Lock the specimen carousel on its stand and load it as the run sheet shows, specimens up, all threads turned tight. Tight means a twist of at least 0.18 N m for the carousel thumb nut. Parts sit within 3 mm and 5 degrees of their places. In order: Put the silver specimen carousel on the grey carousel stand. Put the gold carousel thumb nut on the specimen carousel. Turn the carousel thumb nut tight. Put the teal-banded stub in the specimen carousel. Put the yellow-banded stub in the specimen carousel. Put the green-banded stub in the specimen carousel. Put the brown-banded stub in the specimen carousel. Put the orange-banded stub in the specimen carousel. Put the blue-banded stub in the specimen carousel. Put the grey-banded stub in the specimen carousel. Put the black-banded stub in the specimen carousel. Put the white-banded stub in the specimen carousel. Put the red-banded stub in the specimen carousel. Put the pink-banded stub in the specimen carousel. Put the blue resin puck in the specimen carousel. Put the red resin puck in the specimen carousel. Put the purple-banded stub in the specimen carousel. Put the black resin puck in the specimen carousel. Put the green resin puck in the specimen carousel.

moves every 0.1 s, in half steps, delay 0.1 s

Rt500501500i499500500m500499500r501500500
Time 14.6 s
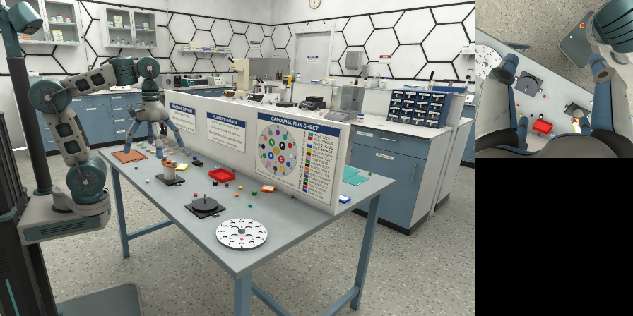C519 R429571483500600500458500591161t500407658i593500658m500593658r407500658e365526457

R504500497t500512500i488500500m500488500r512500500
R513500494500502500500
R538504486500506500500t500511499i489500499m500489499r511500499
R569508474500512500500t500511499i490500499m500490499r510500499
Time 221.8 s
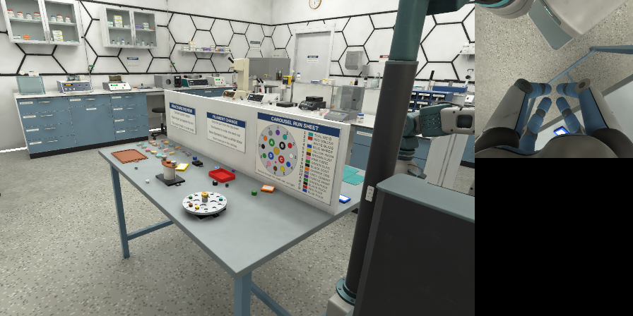C519 R626606449500600500427500569020t500481657i520500657m500520657r480500657e657526385

B515501502
B523501498
B530500494
B536500491
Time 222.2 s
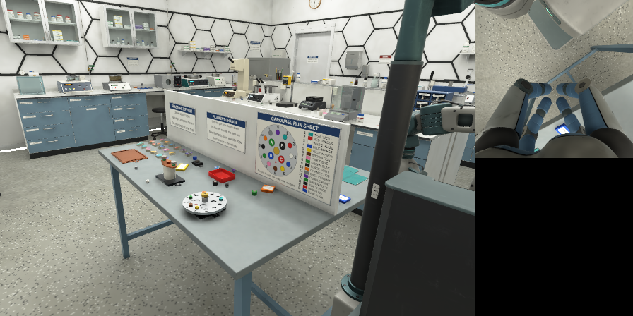C519 R630606454501600500426500567020t500481657i520500657m500520657r480500657e661526390

B542500491
B549499491
B554499490
B558498492
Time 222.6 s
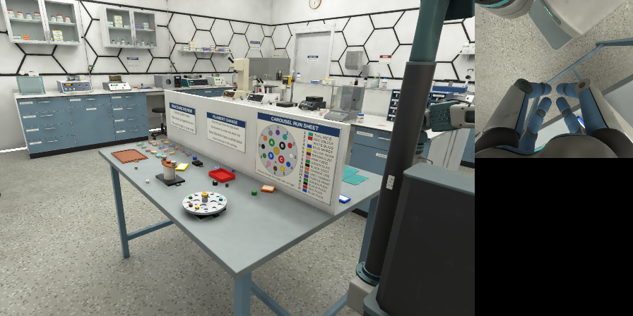C519 R643606465501600500426500567020t500481657i520500657m500520657r480500657e675526402

B562498494
B566498495
B568498497
B570498498
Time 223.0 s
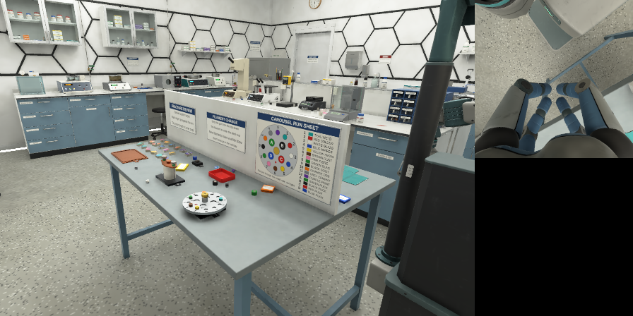C519 R669606485500600500427500568020t500481657i520500657m500520657r480500657e696526419

B571498500
B571498501
B570499502
B569499503
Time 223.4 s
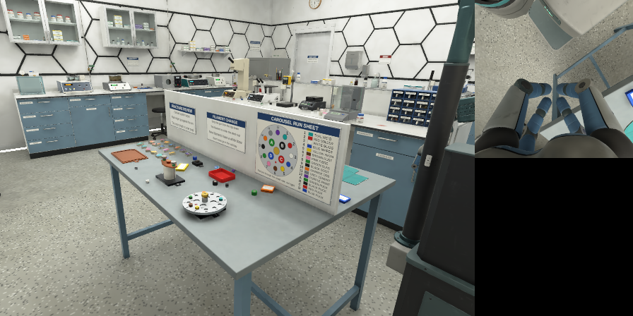C519 R694606504500600500427500569020t500481657i520500657m500520657r480500657e721526438

B567499502
B565499502
B561499502
B557499503
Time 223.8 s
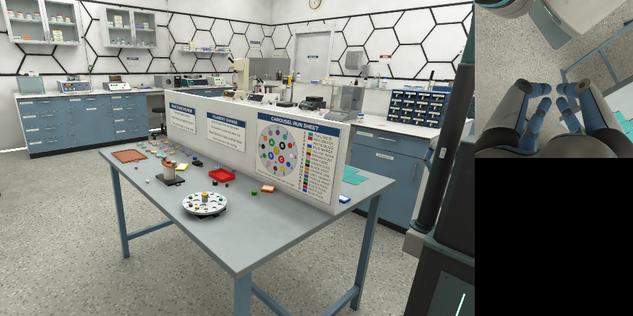C519 R716606523500600500427500568020t500481657i520500657m500520657r480500657e744526456

B552499503
B546499503
B540499502
B534499502
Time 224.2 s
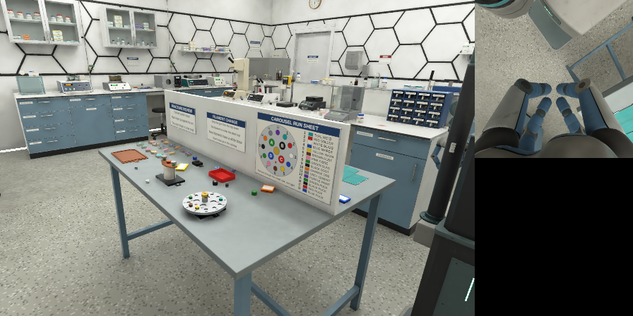C519 R734606536500600500427500568020t500481657i520500657m500520657r480500657e762526471

B528500503
B521500503
B513500502
B506500500
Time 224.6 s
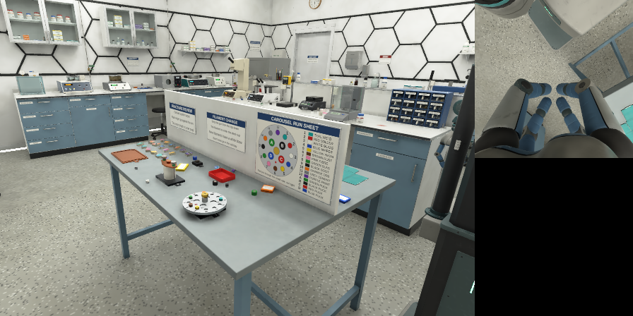C519 R742606544500600500427500568020t500481657i520500657m500520657r480500657e772526479

hold
hold
hold
hold
